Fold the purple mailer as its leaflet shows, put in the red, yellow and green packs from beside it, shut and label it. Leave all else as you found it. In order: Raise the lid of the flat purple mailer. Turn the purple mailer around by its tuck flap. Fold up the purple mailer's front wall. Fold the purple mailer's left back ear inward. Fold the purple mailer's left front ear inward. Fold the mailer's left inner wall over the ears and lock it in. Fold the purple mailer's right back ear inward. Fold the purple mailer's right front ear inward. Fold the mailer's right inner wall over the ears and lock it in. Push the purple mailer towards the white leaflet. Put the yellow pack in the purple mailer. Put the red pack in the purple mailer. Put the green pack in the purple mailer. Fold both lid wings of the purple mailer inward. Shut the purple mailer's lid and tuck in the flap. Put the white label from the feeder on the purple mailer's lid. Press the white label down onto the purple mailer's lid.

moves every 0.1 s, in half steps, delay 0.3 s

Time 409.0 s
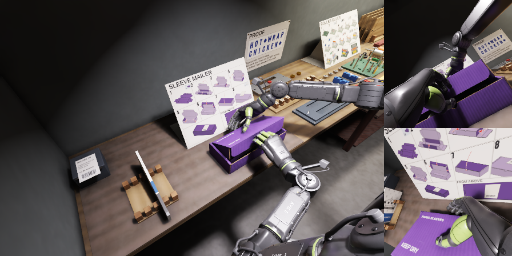C543 R539646405450554432453549574075t516502625i521592626m504592625r488593621l470593608e647604391 L562646382477560577532579448024t515473624i521432626m504436625r488435621l472430609e527638277

R504506481522498504500t498517500i499491501m500495500 L500522497
R502510484522500504500 L500518497r499495501
R501512486523500502500t497507500i500498500m500499500 L500514497
R501512486525498503500t495502499i500498499m500496500r500498500l500494502 L500512497
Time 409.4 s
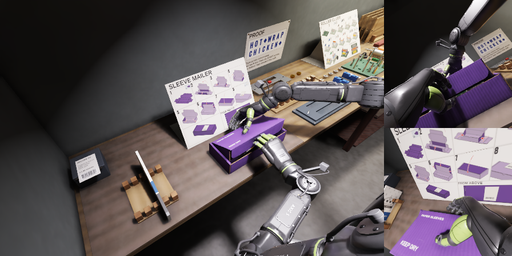C543 R540646403449562440450536579065t519508625i521587626m504589625r488593621l472594607e650603391 L563650381477559577532579448026t515473624i521432626m504433625r487432622l472430609e528638276

R502514484522498504500t495495500i500504500m500502500r500499500l500499500 L501508496
R502514487513500502500t494493500i500505500 Lm500496501
R501512488506500499500t494492500i500506500m500504500
R500510490t494491500m500503500 Lr500495501
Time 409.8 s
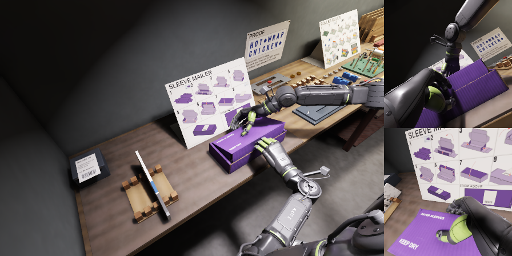C543 R540647402448569450449522583056t521514625i520584626m504586625r488592621l473592608e653604391 L564653380477560577532579448026t515473624i521433626m504433625r487432622l472430609e528639274

hold
Rt493487499i501502499l500498501
Rt491485499m500501500
Rt490483499i500502500
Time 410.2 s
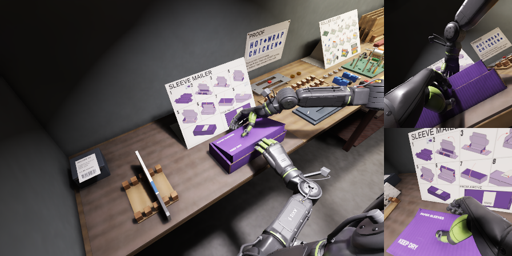C543 R540647402447570451449520584062t522513625i520590626m504591625r488592621l472593607e654604391 L564653380477560577532579447026t515473624i521433626m504433625r487433622l472430609e528639274

Rt488483498l500501500
Rt487484497l501500500 L496494499498500499500
Rt486486497 L494482478492494491500
R502510491504498498500t486489497l500501500 L492466450485486484500
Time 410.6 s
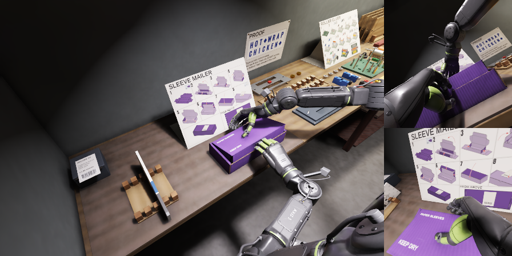C543 R540647402447570451449520584071t521505625i521592625m504592625r488592621l472592608e654605391 L564653380477560577532579447026t515473624i521433626m504433625r487433622l472430609e528639274

R502508491504498501500t488494498l499500500 L496458435481484479500m499500500r500500499e505506466
R504504491506500499500t491498498l498500500 L493460432479484477500m500503500r500503499e504504471
R516490489519504494500t492501499 L467466453483492480500m500503499r500504499e480494473
R525474486537510487500t493503500 L435472474489500484500e446476472
